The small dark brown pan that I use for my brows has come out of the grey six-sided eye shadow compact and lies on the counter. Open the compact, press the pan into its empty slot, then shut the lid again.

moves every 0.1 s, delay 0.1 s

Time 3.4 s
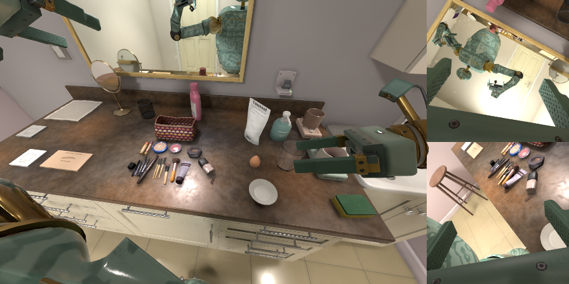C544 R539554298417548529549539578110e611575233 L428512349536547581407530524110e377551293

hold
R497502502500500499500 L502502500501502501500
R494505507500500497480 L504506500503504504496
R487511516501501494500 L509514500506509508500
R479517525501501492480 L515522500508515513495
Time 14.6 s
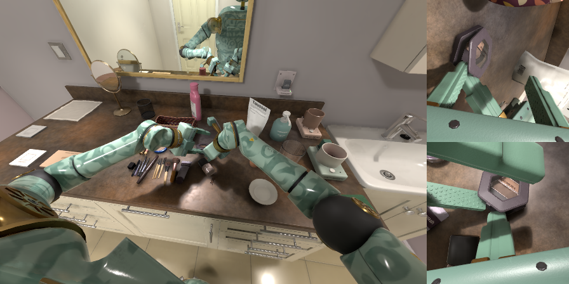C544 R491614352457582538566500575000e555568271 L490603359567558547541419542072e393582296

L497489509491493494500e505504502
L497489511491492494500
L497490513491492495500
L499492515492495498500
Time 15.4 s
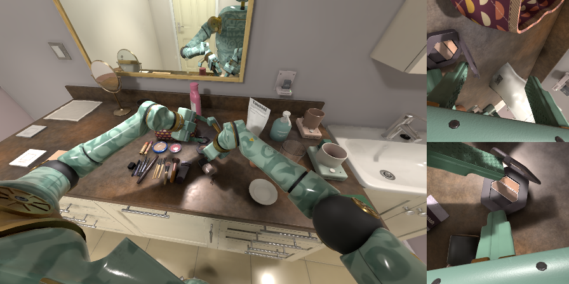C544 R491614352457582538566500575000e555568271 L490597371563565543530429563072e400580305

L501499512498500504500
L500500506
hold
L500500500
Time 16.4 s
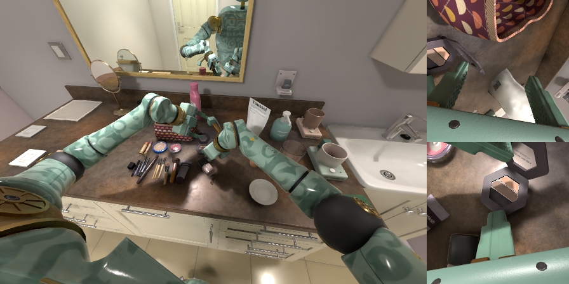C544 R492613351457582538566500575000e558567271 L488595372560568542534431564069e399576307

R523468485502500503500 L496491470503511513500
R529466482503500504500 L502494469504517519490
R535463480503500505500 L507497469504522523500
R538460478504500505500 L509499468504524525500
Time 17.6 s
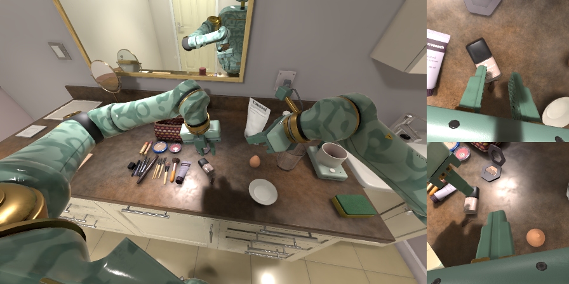C544 R527574330446569548566500575000e601562253 L495597334511599507598490484028e421558328

L507519476495515509500
L507523481497508505500
R500500499 L505521487
L503514492
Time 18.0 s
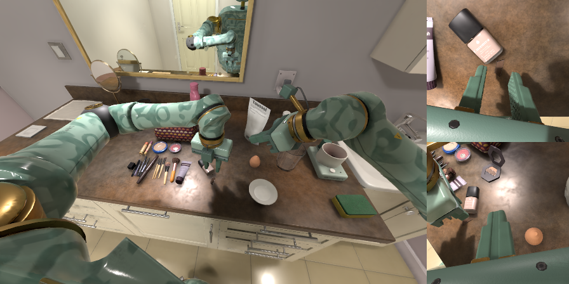C544 R527574330446569548566500575000e601562253 L498605325500600500594500465028e428559329

L501506496
hold
L500500500
L500500499
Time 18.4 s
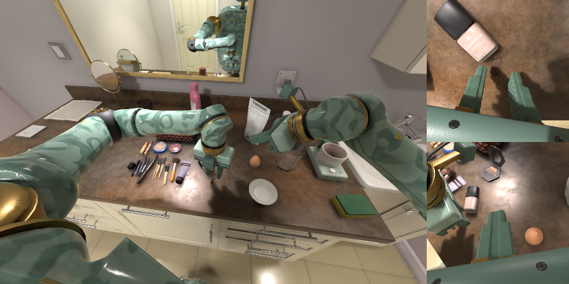C544 R527574330446569548566500575000e601562253 L499608323500600500594500465028e428560329

hold
L499500498500499500500
L497501497500498500500
L496504496500498500500
L497507495500498500500
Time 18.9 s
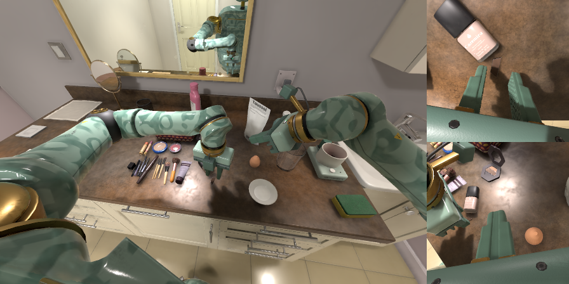C544 R527574330446569548566500575000e601562253 L499608323500600500594500467028e427560329

L498510496
L499512498
L500510499
L500507500
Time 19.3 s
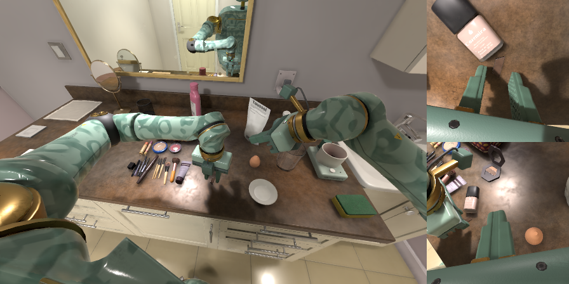C544 R527574330446569548566500575000e601562253 L498613322500600500595500468028e426563328

L500503500
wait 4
L500499499
hold
hold
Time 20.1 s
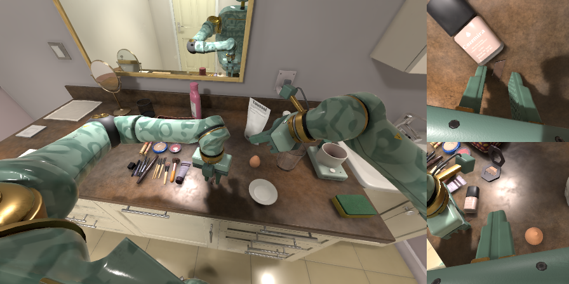C544 R527574330446569548566500575000e601562253 L498614322500600500595500468028e426563328

hold
L499500499
L499502499
L499503500
L500503500
L500503500
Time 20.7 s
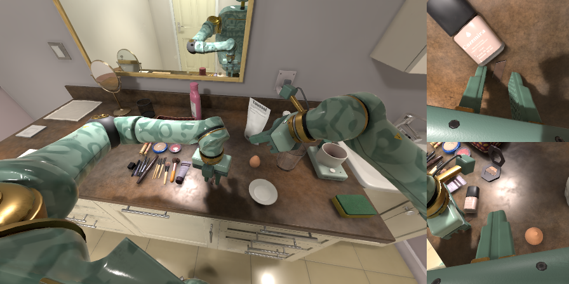C544 R527574330446569548566500575000e601562253 L497615322500600500595500468028e426564328

L500502499
L500502499
L500502499
L500502500
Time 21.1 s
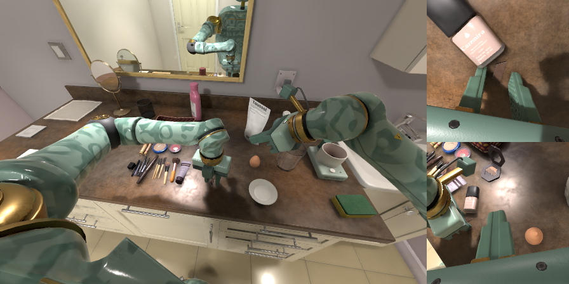C544 R527574330446569548566500575000e601562253 L498617321500600500595500468028e426564327

L500502500
L500500500
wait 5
L500499500
L500498500500500499497
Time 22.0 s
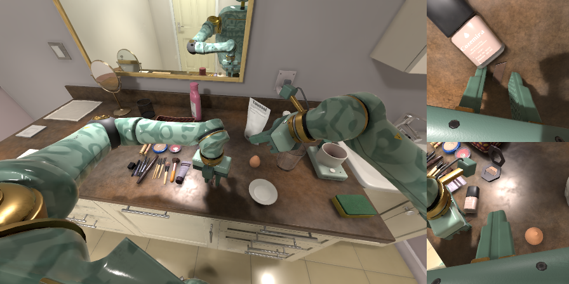C544 R527574330446569548566500575000e601562253 L498617321500600500595500468028e426564327

L500498500500500500496
L499499499500500500497
hold
L500500499500500500497
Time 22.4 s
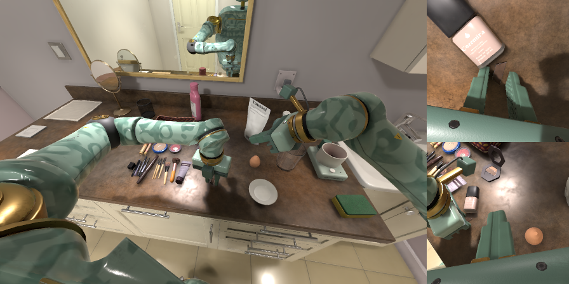C544 R527574330446569548566500575000e601562253 L497616322500600500595500468022e426564327

hold
L500500500500500500497
hold
L500499500500500500497
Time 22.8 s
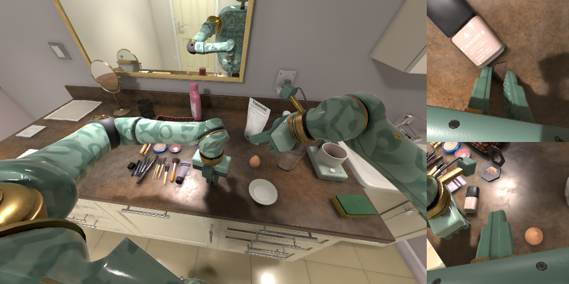C544 R527574330446569548566500575000e601562253 L497616322500600500595500468016e426564327

hold
L500499499500500500497
hold
L499500499500500500497
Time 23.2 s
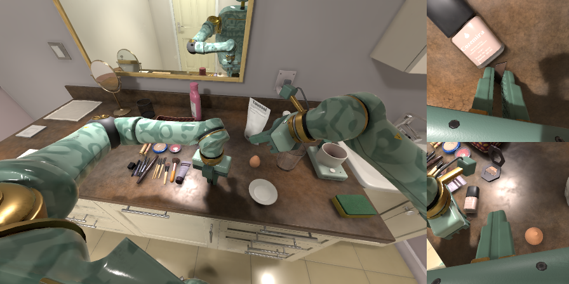C544 R527574330446569548566500575000e601562253 L498616321500600500595500468011e426564327

hold
L500501500500500500497
hold
hold
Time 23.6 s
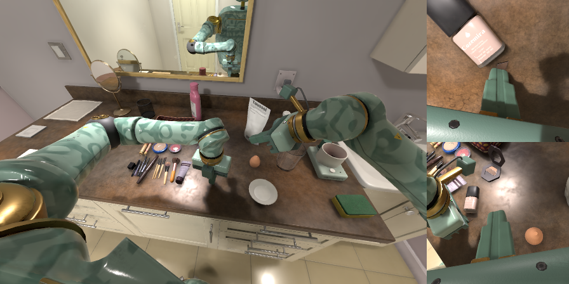C544 R527574330446569548566500575000e601562253 L498616322500600500595500468000e426564327

hold
L500498500
L500497500
L500496500
L499497499500500500525
hold
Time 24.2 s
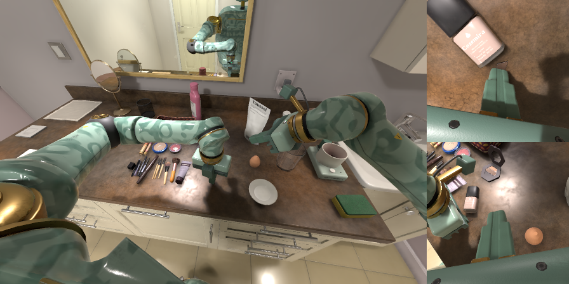C544 R527574330446569548566500575000e601562253 L498615322500600500595500468000e426564328

hold
hold
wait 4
L502501500
L503503500500501500497
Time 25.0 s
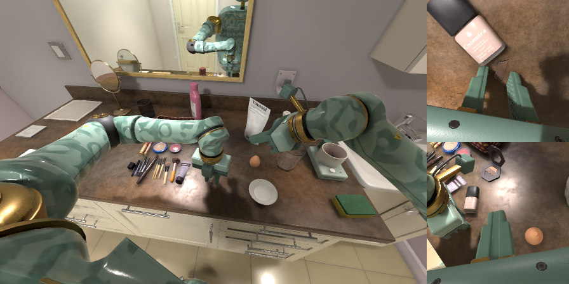C544 R527574330446569548566500575000e601562253 L497615322500600500595500468025e426563328

L502503499
L500502499
L499501500501500500497
hold
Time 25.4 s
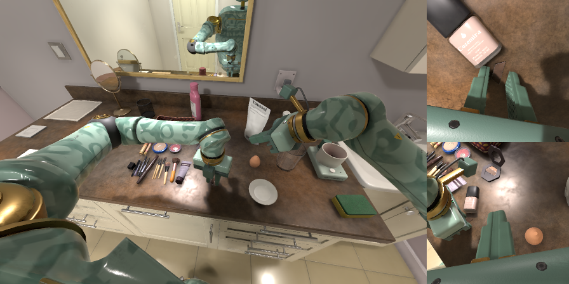C544 R527574330446569548566500575000e601562253 L498616321500600500595500467019e427564328

L500500500
L500500499500500500497
hold
L500499499500500500497
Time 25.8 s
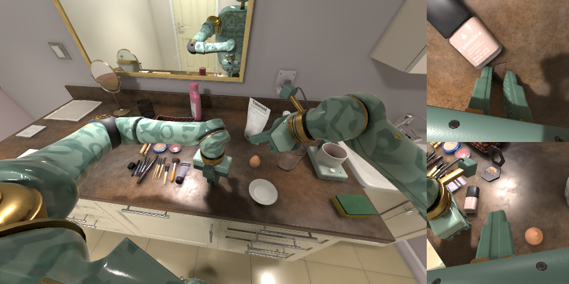C544 R527574330446569548566500575000e601562253 L498616322500600500595500467016e427564328

hold
L500499500500500500497
hold
L500500500500500500497
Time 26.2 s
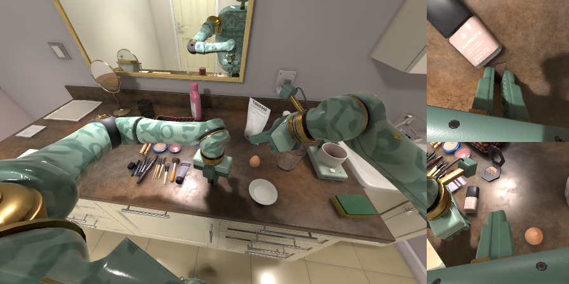C544 R527574330446569548566500575000e601562253 L498616322500600500595500467011e427564328

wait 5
L500497499
L500493499
L499486499
L499480500
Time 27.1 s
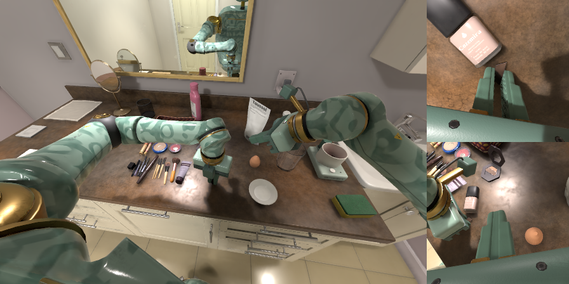C544 R527574330446569548566500575000e601562253 L498615321500600500595500467010e427563328

L499476501500498500500
L499475502500494500500
L498481505500486500500
L497487509500478500500
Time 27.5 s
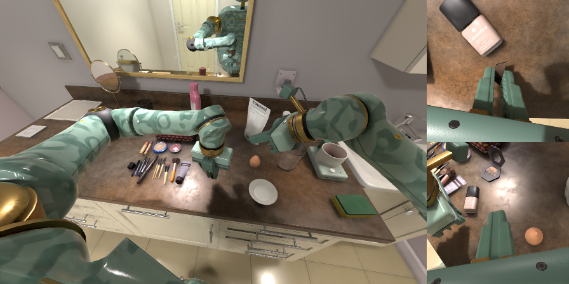C544 R527574330446569548566500575000e601562253 L498605322500600501596500473010e427558330

L495494513499470500500e496506497
L494498515499465500500
L494500515500464500500
L494499515501464500500e494498499
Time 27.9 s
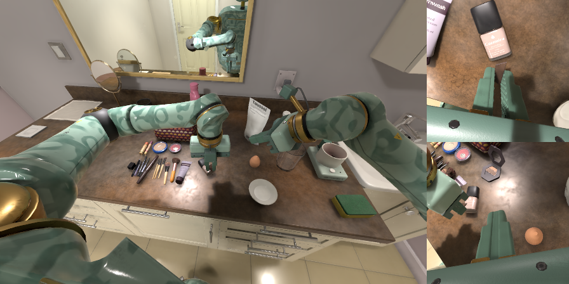C544 R527574330446569548566500575000e601562253 L496603328500600499598500517010e425560328

L494499515500463500500
L494499516500462500500
L494500516500462500500e496499499
L494500516500463500500
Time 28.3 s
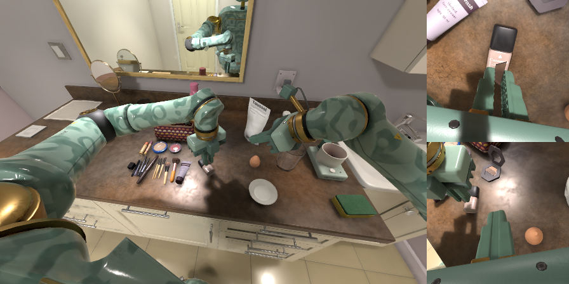C544 R527574330446569548566500575000e601562253 L494603333500600500580500560010e423560328

L494499517500462500500e496497500
L494500517500461500500e497499499
L494500517500462500500e498500499
L494501517500467500500e498498500
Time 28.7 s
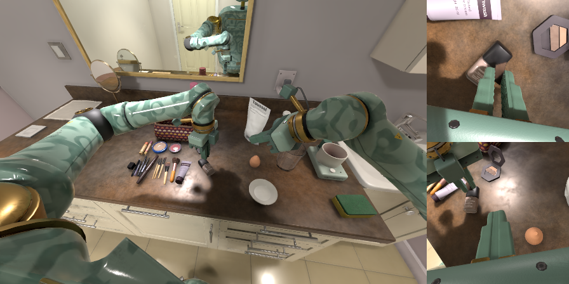C544 R527574330446569548566500575000e601562253 L491603341500600500537500593010e421559328

L494504520500476501500e498498500
L494506523501484500500
L494508524501492500500
L494509523
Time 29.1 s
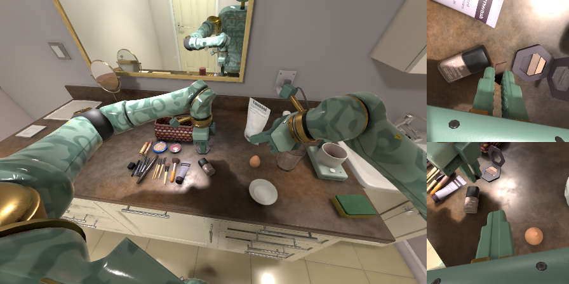C544 R527574330446569548566500575000e601562253 L488605350500600500499500600010e421559327

L496507519500500500500
L498505512
L499502506
hold
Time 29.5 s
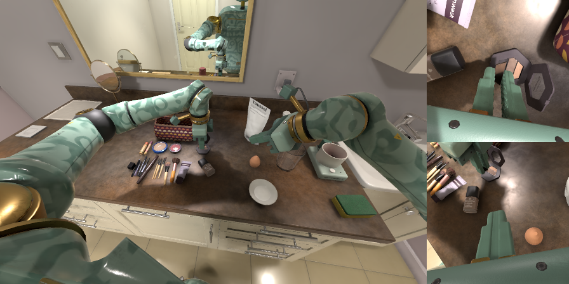C544 R527574330446569548566500575000e601562253 L487608357500600500498500600010e421559328

hold
hold
L501502500
L502506500
L503510500500501500500
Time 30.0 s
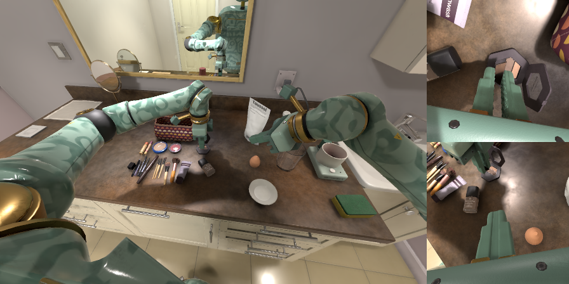C544 R527574330446569548566500575000e601562253 L487608358500600500498500600010e422560328

L503511501
L502508501
L501505500
hold
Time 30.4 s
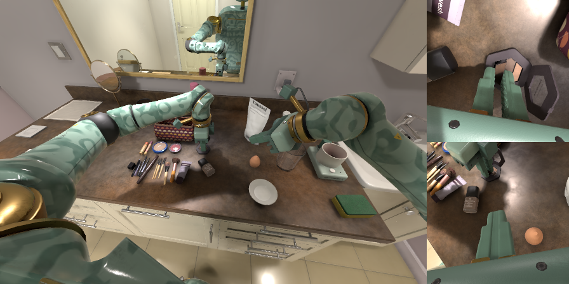C544 R527574330446569548566500575000e601562253 L488613358500600500499500600010e423562327

hold
L500500500
hold
hold
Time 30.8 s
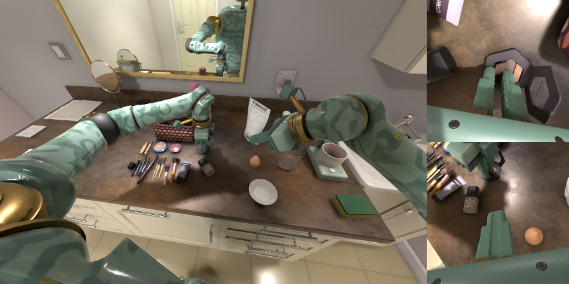C544 R527574330446569548566500575000e601562253 L488613358500600500499500600010e423562327

L500500499
L500502499
L500502500
L500502500
L500501500
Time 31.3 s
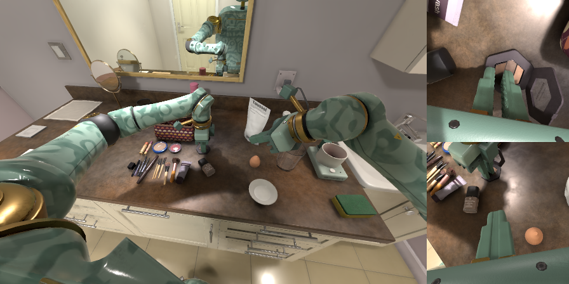C544 R527574330446569548566500575000e601562253 L488614358500600500499500600010e423562327

L500501499
L500501499
L500502499
L500502500
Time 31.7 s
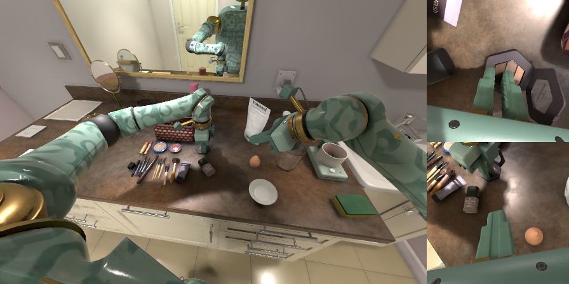C544 R527574330446569548566500575000e601562253 L488615358500600500499500600010e423563327

L500499500
hold
hold
hold
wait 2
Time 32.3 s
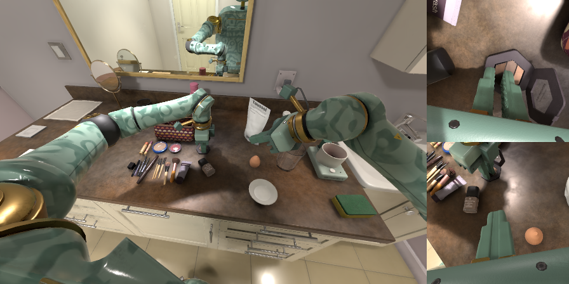C544 R527574330446569548566500575000e601562253 L488615358500600500499500600010e423563327

L500500499500500500506
hold
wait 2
L500498500
L500496500
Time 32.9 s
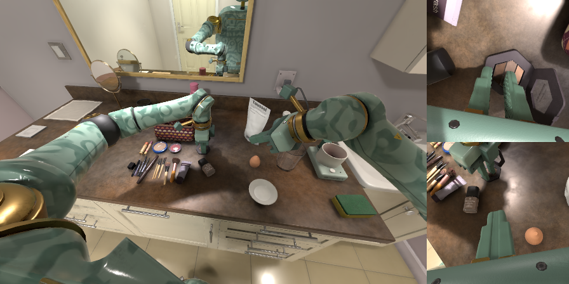C544 R527574330446569548566500575000e601562253 L488615358500600500499500600016e423563327

L499494501
L497494503
L496496504
hold
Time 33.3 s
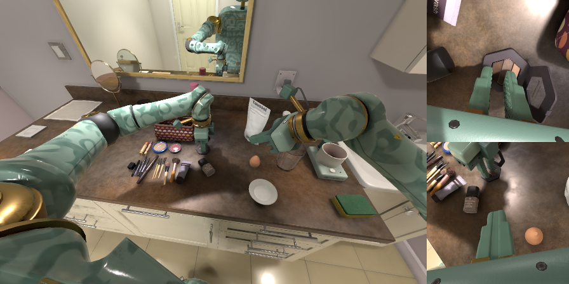C544 R527574330446569548566500575000e601562253 L488613359500600500499500600016e423562328

hold
L499499500500501500484
hold
L500499500500500500500
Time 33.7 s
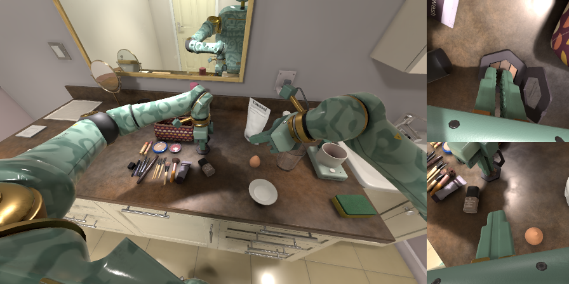C544 R527574330446569548566500575000e601562253 L487612360500600500500500600000e423561328

hold
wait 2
L499503499
L499505499
L500506499
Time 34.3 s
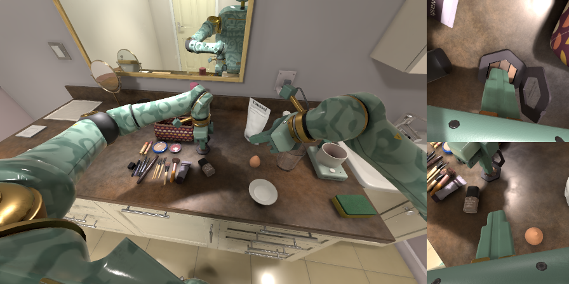C544 R527574330446569548566500575000e601562253 L487613360500600500499500600000e423561328

L500505499
L500505499
L500505499
L500506499
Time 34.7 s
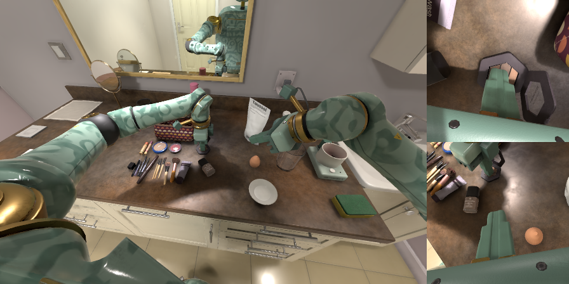C544 R527574330446569548566500575000e601562253 L487615360500600500499500600000e423562327

L500507499
L500508499
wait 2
L500502499
L500495498
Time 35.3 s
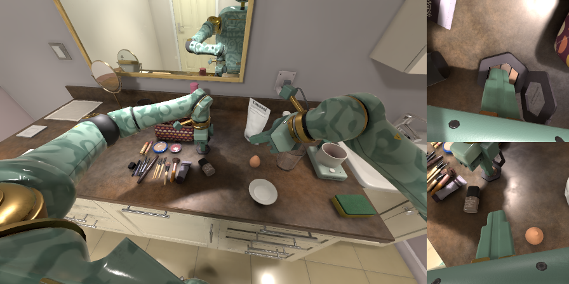C544 R527574330446569548566500575000e601563253 L487615360500600501499499600000e423562328

R499500501 L500481499500498498500
R497501501 L500467499501495495500
R491506504 L501462502502490491500
R484513509 L502465506503487489500
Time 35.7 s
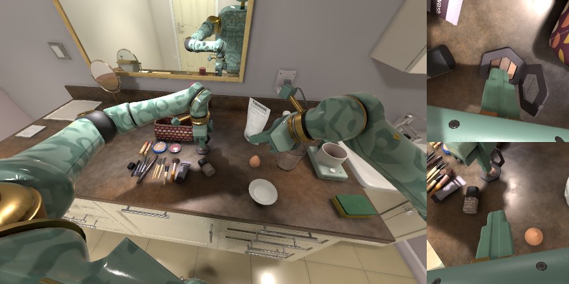C544 R526574330446569548566500575000e600563254 L487606360505600501494499600000e420559327

R476520515 L503474514503485486500
R470525518 L503482521502485485500
R467527520500501500500 L501491529501487487500
R467527521 L501500532501490490500
